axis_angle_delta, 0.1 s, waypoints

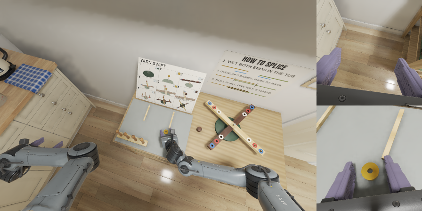R 441 -43 29, 74 17 -65, 23 -97 0, 52. L 338 598 127, 67 -1 -74, -16 -98 -13, 94. Camera 221 2 888, 43 1 -90, 3 -100 0

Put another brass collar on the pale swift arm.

right position: 0.0 0.0 0.0; gripper: 1.2
left position: 0.0 0.0 0.0
